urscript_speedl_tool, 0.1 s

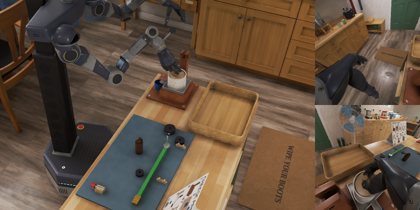R 147 1262 1662, 52 85 9, 21 -3 -98, 15, tips 15 29 124, 23 60 125, 6 60 125, -10 43 56, -22 42 51. L 136 1158 1985, 13 95 -30, -90 -1 -43, 96, tips 15 12 123, 21 -106 124, 4 -106 125, -13 -107 122, -28 -104 102. Base. Camera 1450, 2 68 74, 100 -3 0

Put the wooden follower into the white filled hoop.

speedl(in_tool([-0.037, -0.004, 0.062, 0.00, 0.00, 0.00]), a=5) # right
rq_move(254) # right
set_thumb([0.000, 0.000, 0.000]) # right
set_index([0.000, 0.000, 0.000]) # right
set_middle([0.000, 0.000, 0.000]) # right
set_ring([0.000, 0.000, 0.000]) # right
set_little([0.000, 0.000, 0.000]) # right
speedl(in_tool([0.000, 0.000, 0.000, 0.00, 0.00, 0.00]), a=5) # left
rq_move(0) # left
set_thumb([0.000, 0.000, 0.000]) # left
set_index([0.000, 0.000, 0.000]) # left
set_middle([0.000, 0.000, 0.000]) # left
set_ring([0.000, 0.000, 0.000]) # left
set_little([0.000, 0.000, 0.000]) # left
set_base([0.000, 0.000, 0.00])
